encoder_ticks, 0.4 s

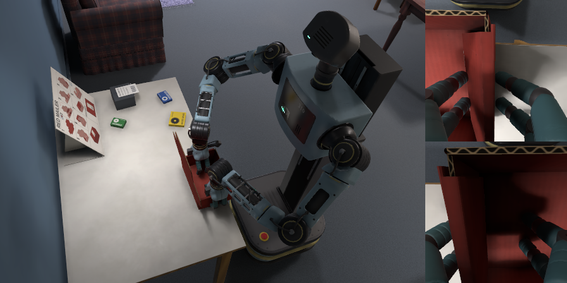R joints 49 40 -77 105 57 -83 -28, 404 -133 654, 0 2 -100, -1 100 2, 60, tips 19 -38 131, 19 38 131, -19 37 131, -19 -38 131. L joints 43 26 -69 101 49 -94 -23, 401 63 670, 0 0 -100, -2 100 0, 30, tips 18 6 131, 19 -40 131, -19 -40 131, -19 7 131. Torso joints 580. Base. Camera 679 622 1839, -25 -57 -79, -94 34 5
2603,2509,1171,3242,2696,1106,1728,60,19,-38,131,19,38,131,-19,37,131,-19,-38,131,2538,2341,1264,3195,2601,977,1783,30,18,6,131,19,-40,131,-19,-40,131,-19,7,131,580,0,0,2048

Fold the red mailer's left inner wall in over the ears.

2602,2506,1164,3237,2686,1103,1731,43,19,-38,131,19,30,131,-19,37,131,-19,-38,131,2534,2346,1263,3196,2599,981,1780,0,18,-17,116,19,3,118,-19,3,118,-19,-26,107,580,0,0,2048
